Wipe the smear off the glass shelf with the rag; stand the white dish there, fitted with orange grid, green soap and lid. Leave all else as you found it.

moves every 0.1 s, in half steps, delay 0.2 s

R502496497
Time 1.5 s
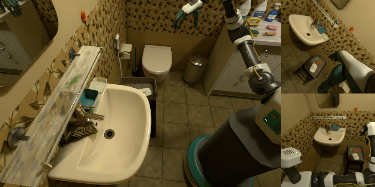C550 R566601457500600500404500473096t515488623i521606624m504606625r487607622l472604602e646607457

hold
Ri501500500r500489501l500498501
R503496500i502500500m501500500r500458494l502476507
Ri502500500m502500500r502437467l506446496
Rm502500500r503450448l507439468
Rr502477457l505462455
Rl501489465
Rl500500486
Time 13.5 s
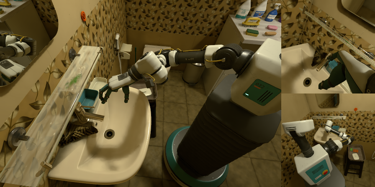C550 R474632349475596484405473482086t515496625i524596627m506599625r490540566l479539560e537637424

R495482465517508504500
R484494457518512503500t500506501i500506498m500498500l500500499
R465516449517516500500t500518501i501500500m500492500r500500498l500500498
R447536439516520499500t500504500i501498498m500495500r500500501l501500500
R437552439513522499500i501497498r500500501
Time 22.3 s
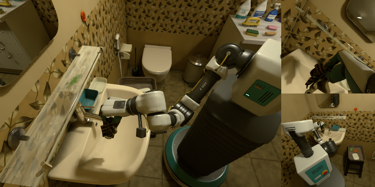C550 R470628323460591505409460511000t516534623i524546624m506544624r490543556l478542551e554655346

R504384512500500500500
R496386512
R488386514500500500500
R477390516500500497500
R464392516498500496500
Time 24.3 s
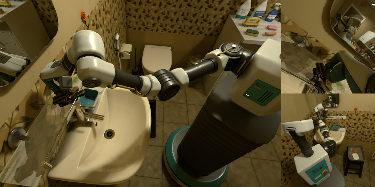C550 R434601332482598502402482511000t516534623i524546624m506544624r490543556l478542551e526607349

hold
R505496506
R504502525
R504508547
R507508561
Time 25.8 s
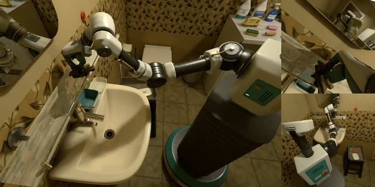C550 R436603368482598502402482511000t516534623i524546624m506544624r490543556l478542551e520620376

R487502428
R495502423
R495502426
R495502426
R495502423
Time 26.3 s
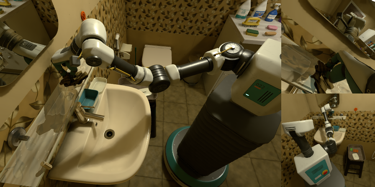C550 R431604353483599502402483511000t516534623i524546624m506544624r490543556l478542551e521614365

R496502422
R495502423
R494502428
R497502434
R499502446
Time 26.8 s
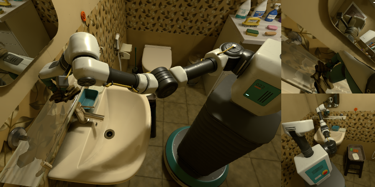C550 R429604335483599502402483511000t516534623i524546624m506544624r490543556l478542551e524605351

R501502457
R501502474
R502502490
hold
hold
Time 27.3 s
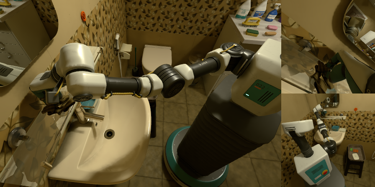C550 R428603324483599502402483511000t516534623i524546624m506544624r490543556l478542551e527597345

R513468495500498503500
R522432493500498507500
R535400492502500511500
R548392494502500511500
R563396493501500513500
R575410491502500514500
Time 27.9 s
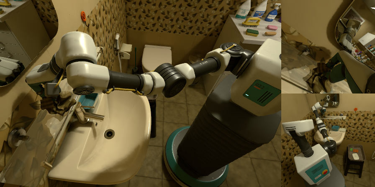C550 R431592323479598502403479511000t516534623i524546624m506544624r490543556l478542551e529593343

R586440489502500514500
R594470488501498513500
R598506488502498511500
R593534492503498509500
R581564493501496508500
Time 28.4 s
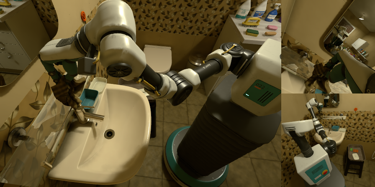C550 R450573321466594503406466510000t516534623i524546624m506544624r490543556l478542551e533599336

R565588494501494508500
R548604494501492506500
R534608497502490504500
R523612499500490503500
R513612499500492503500
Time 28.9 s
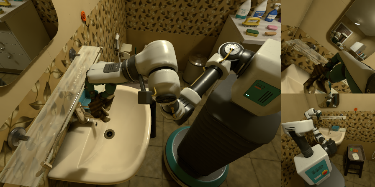C550 R469591319458591502409458505000t516534623i524546624m506544624r490543556l478542551e542627333

R504610501500492503500
R499612502502490504500
R488608504502492504500
R473604503502492504500
R452592503505494503500
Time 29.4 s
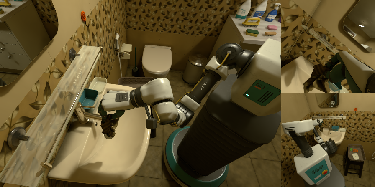C550 R471621319455589499411455497000t516534623i524546624m506544624r490543556l478542551e553653345

R432576506507498505500
R411550509508500506500
R397526511509502504500
R394514512510504502500
R400516513510506500500
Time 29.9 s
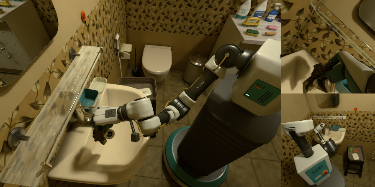C550 R455645321452588502413452491000t516534623i524546624m506544624r490543556l478542551e552661359

R414528511509506497500
R434540510506504495500
R455548508506502492500
R472550505504500491500
R486546502503500492500
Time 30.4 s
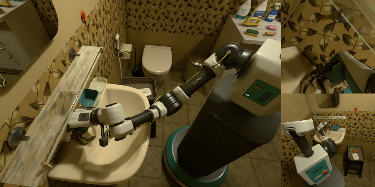C550 R431654324455588511411456491000t516534623i524546624m506544624r490543556l478542551e540649358

R493536503500500493500
R499520502501500496500
hold
hold
hold
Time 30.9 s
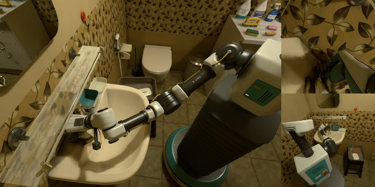C550 R426665325462591513408463490000t516534623i524546624m506544624r490543556l478542551e538645357

Rt503534484
Rt502525490i496493496m499495495r500499502l500499501
Rt500506498i499508500m500512500r500499504l501498505
Rt499492501i500519501m501522502r500497507l501497506
Rt499487502i500518501m501520502r500498508l501498507
Rt499486502i500516500m501516501r500499505
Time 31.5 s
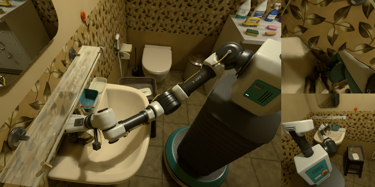C550 R426665325461591513408462490000t516538623i523552625m505551623r490542559l478540554e538645357

Rt500494500i500507500m500506500r500500502l500500502
Ri500502500r500500501l500500501
hold
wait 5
R504490501
R514464500498500506500
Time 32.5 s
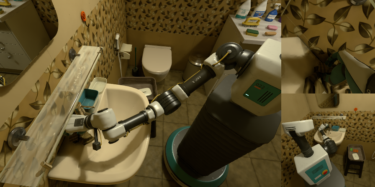C550 R426665325461591513408462490029t515525624i524569626m506569625r490540566l479539560e538645357

R528434498496500512500
R548422497495500514500
R568424496494498513500
R587442497491496509500
R599460501489496505500
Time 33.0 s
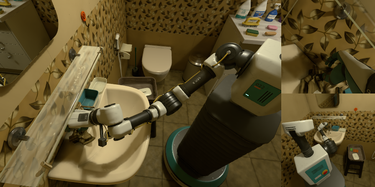C550 R433653324454588511411455491029t515525624i524569626m506569625r490540566l479539560e540650359

R608476502490496500500
R611486502491494496500
R606492506492494494500
R595492510493494495500i500499500
R573490521498494496500t500505499i500497499m500497499l500500499
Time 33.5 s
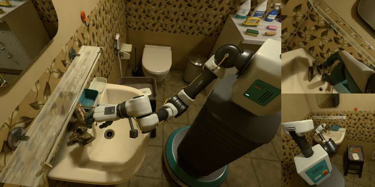C550 R459645325452588500413452491029t515525624i524569626m506569625r490540566l479539560e553663363

R553488529502492497500t499500500i500499500m500499500l501500500
R527490521t500506499i500497499m500497499r500500499l500500499
Rt501511498i499494499m500495499r500500497l501501498
R503498500503500500500t501515496i499492498m500493498l501500497
Rt500495501i500503501m500502501r500500502l500500501
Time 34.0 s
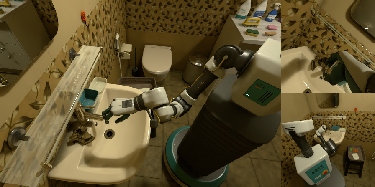C550 R473643330454589497412454487022t515529623i524566625m506567624r490540565l479539559e560669368

Rr500500502
Rt499489503 B500500499
Rr500500501 B496500490
B490501473
B484502455
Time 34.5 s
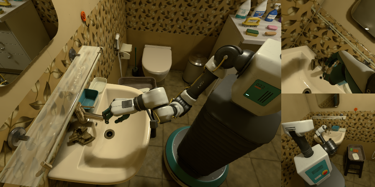C550 R473643330454589498412454487025t515527624i523567625m506567625r490540565l478539559e560669368

B480503444
B478503441
B480503447
R499498494 B484502457
B491501474
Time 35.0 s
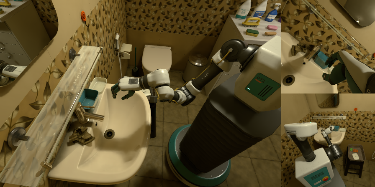C550 R479643367454589506411454503026t515526624i523567625m506567625r490540566l479539559e569669386

hold
hold
hold
hold
hold
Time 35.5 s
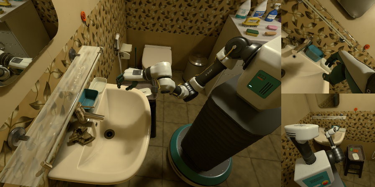C550 R481643378455589509412454509026t515526624i523567625m506567625r490540566l479539559e575669394

hold
hold
hold
R483504515497502491500
R461512531495502482500
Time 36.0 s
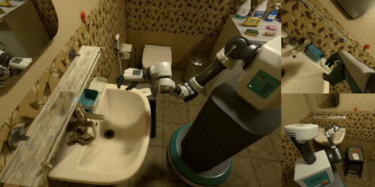C550 R482643378455589509412454509026t515526624i523567625m506567625r490540566l479539559e575669394

R445518547492502477500
R440522551491504474500
R444518549491504474500
R449516542492504477500
R458512536494502481500
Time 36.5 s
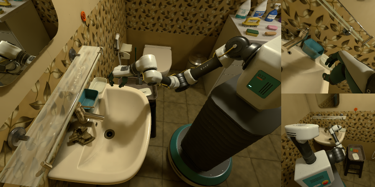C550 R470649388472596505405472514026t515526624i523567625m506567625r490540566l479539559e564661406

R468510529496502485500
R483504517497502491500
hold
hold
R504494498500500503500
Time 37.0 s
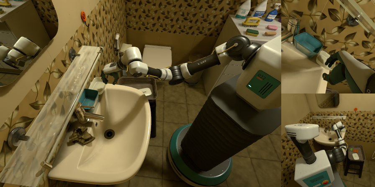C550 R461653396487599500402487517026t515526624i523567625m506567625r490540566l479539559e555652411

hold
R497498500
R477504508503500500500
R458512515503502500500
R455522515501504498500
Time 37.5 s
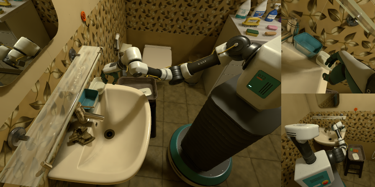C550 R460653396486599501402486517026t515526624i523567625m506567625r490540566l479539559e555652411

R464530514501502498500
R480534508
R496536502502500501500
R504530501
R504522501
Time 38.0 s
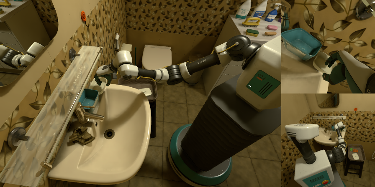C550 R450661399488599502402488518026t515526624i523567625m506567625r490540566l479539559e552648408

R503510500
hold
hold
Rt500506500i500495500m500495500
R503496500
Rt500506500i500494500m500495500
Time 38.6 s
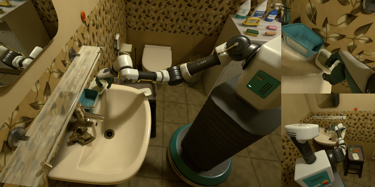C550 R451666399488599503402487518026t515526624i523567625m506567625r490540566l479539559e554651408

Rt500505500i500494500m500495500
Rt500504500i500494500m500495500
Rt500504500i500494500m500495500
Rt500505500i500494500m500495500
Ri500494500m500495500
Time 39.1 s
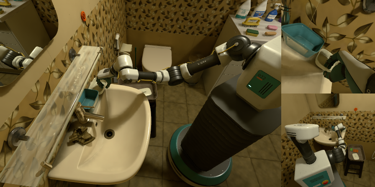C550 R451666399488599503402487518009t515534624i524559626m506559625r490540566l479539559e554651408

Rt500505500m500495500
Rt500501499m500499499
Rt501509497i499495498m500497498r500501499l500500499
Rt502517493i498492496m499494496r500500497l501500497
Rt502521492i497491496m499492496
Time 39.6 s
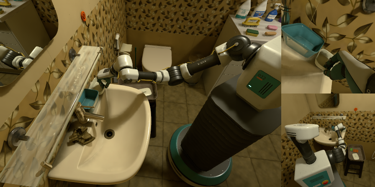C550 R451665399488599503402487518001t515538625i524553626m506554626r490540566l479539559e554651408

Rr500500497l501501497
Ri498490496m500492496r500500497l501501498
Rr500500497l500500498
Rr500500497l500500498
R507492500500500503500
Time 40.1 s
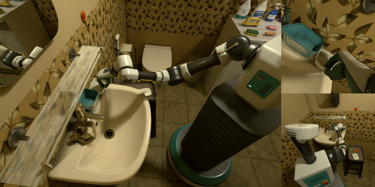C550 R451666399488599503402487518000t515540624i523552626m506554625r490540562l479540555e554651408

R520474507501500508500r500501497l500501498
R536454511501500516500
R562450509500500517500
R584456502501500516500m498491496r499501498l500501499
R596460491502500511500
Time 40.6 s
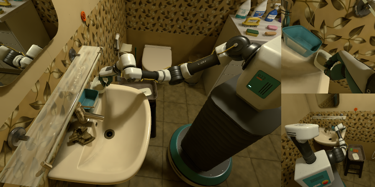C550 R454661401482598503403481518000t515540624i525552626m507554625r491541558l479540553e557653413

R594458478501500508500
R563442459501500506500t503518493r500502499l500501499
R528424442500500503500
R509412431
R508410430500500500500
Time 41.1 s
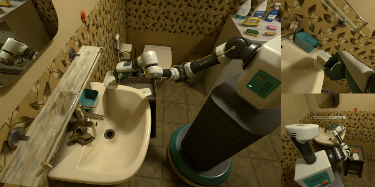C550 R475649397471596504406471517000t515540624i525552626m506554625r490542556l478542551e566660421

R515410433499500502500
R525408437
R524406441500498503500
R518402442500498503500
R513402446500498503500
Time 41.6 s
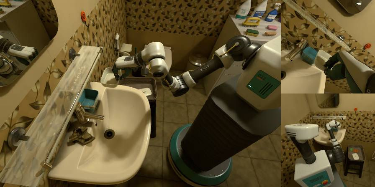C550 R478627379470595504406470518000t515540624i525552626m506554625r490543556l478542551e557653389

R508400450500496503500
R494402452502496504500
R477406450502496504500i496489495m500491495
R450424453500496503500
R427440459500496503500
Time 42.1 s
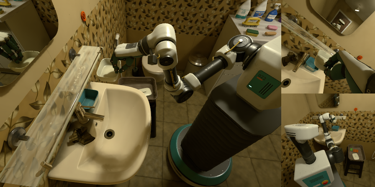C550 R479601365467594504407467515000t515540624i525552626m506554625r490543556l478542551e552634367

R417462469
R419478476
R433492485
R446496489
R472498495
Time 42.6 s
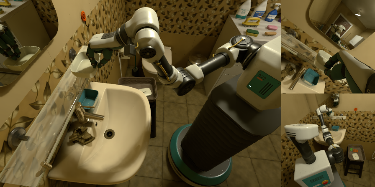C550 R461588355467594504407466512000t515540624i523552625m507553625r490543556l478542551e546613363

hold
R503498500
hold
R501496498
R489498492502504497500
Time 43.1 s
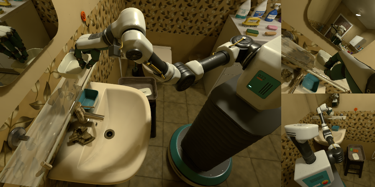C550 R453588354466594504407466512000t515540624i523552625m507553625r490543556l478542551e545609364

R476498486502510494500
R472500481501512491500
R474504482500510493500
R480514486501508496500
R484528491502506497500
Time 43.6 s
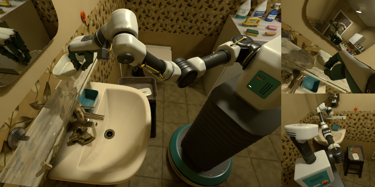C550 R449589352471595507406470517000t515540624i523552625m507553625r490543556l478542551e545600363

R492538494501502498500
R498540499
R503536500
R504526501
R506512499
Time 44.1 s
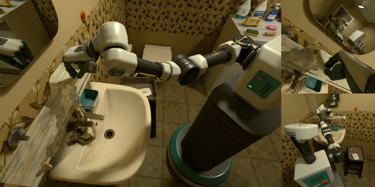C550 R444597349474596508406473521000t515540624i523552625m507553625r490543556l478542551e545599362

hold
hold
hold
Rt503514495i498492497m499493496
R503496500t501505499i499497499m500498499
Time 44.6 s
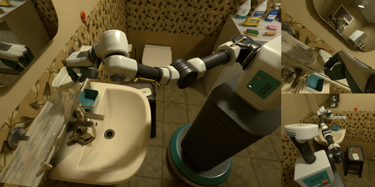C550 R445601349474596508406473521000t515540624i523552625m507553625r490543556l478542551e545603362

R502496501t500499500i500501500m500501500
Rt500498500i500502500m500502500
hold
hold
Rt500498500i500502500m500502500
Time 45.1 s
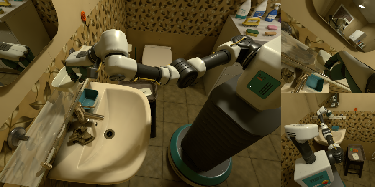C550 R444601350474596508406473521001t515538624i523554626m507555625r490543556l478542551e545603362

R503494500
R500492500t500496500i500506500m500504500r500499502l500499501
R500490500r500498504l500499503
R502488501m500503500r500497505l500499504
Rr500499506l501498506
hold
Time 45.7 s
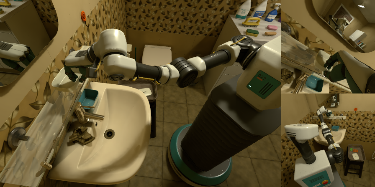C550 R444600350474596508406473521010t515534624i523559626m507559625r490542558l478541552e545601363

R504496498r500500504l500500502
Rl500500502
Rr500500502
R506490499l501499502
R507462500500500507500r500500501
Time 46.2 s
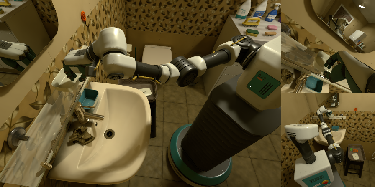C550 R443600350474596508406473521012t515533624i523561626m507561625r490540565l478540558e545600363

R512436501501500516500
R526446508502494514500
R541474519504486508500
R550504530505482503500
R554518535504478501500
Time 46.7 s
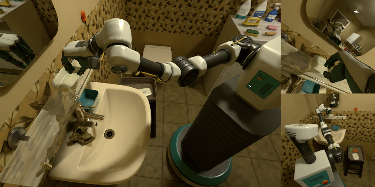C550 R445590350466594508408465519012t515533624i523561626m507561625r490540566l479539560e545601362

R560530537504476498500
R564536542505474496500t500499500i500501500
R567550551506470495500
R564558559507466493500
R555564565507466490500
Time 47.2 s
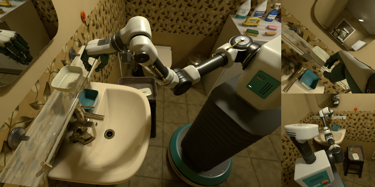C550 R459596359464593505407464499012t515533624i523561626m507561625r490540566l479539560e546622369

R544566567508468489500m500501500
R534566567508472486500
R523564565509474484500
R518562566509474484500
R513564565509474484500t500499500
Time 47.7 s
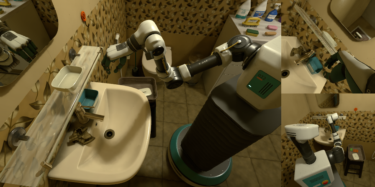C550 R472614376470596502409473470014t515532624i523562626m507561625r490540566l479539560e547641397

R510570570507476483500
R507574573507476483500
R506576575507474483500
R506578575506472485500i500501500m499501500
R505580574505472486500
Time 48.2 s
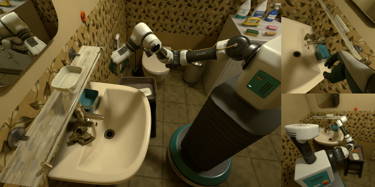C550 R475633395484599505416489447015t515531624i523562626m507562625r490540566l479539560e555639437

R506580572505474486500t500499500m500501500
R505582569502474487500
R506584568500474490500
R509586565497474493500
R513586562498474496500i500501500m500501500
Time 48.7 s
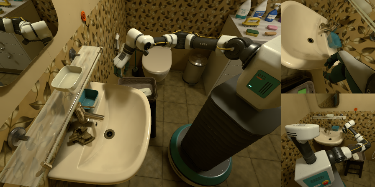C550 R477656415496600508431503427017t515531624i523563626m506563625r490540566l479539560e566623461

R520590555498474499500
R529592549499476502500t500499500
R538594546498476506500
R544592543499478509500
R550590537500478510500
